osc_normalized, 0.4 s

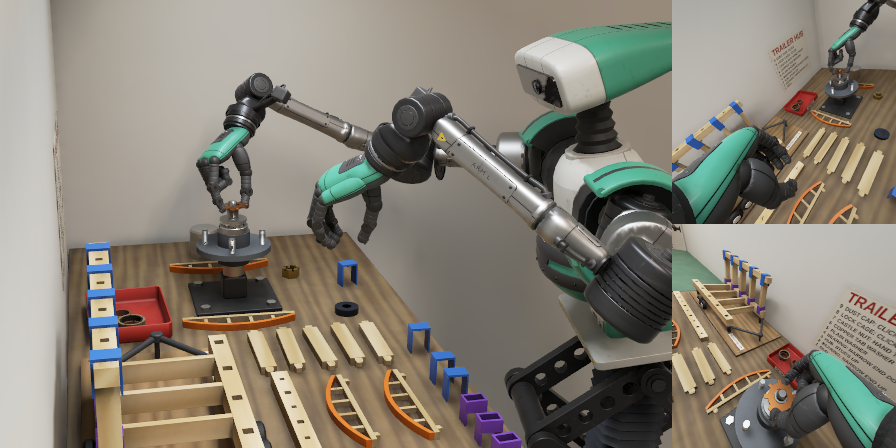R 667 -111 1041, -21 27 -94, 74 67 3, 20, tips 14 22 124, 15 70 125, 6 45 63, -10 42 56, -22 42 51. L 469 263 1115, -7 -25 -97, -97 25 0, 22, tips 15 -28 125, 21 -65 126, 4 -65 125, -13 -66 122, -27 -68 109. Base. Camera 497 1538 1541, -1 -95 -31, -100 0 2

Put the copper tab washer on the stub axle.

[0.016, -0.012, -0.005, 0.000, 0.000, 0.000, 0.90, 0.000, 0.000, 0.000, 0.000, 0.000, 0.000, 0.000, 0.000, 0.000, 0.000, 0.000, 0.000, 0.000, 0.000, 0.000, 0.000, 0.000, 0.000, 0.000, 0.000, 0.000, 0.53, 0.000, 0.000, 0.000, 0.000, 0.000, 0.000, 0.000, 0.000, 0.000, 0.000, 0.000, 0.000, 0.000, 0.000, 0.000, 0.000, 0.000, 0.000]
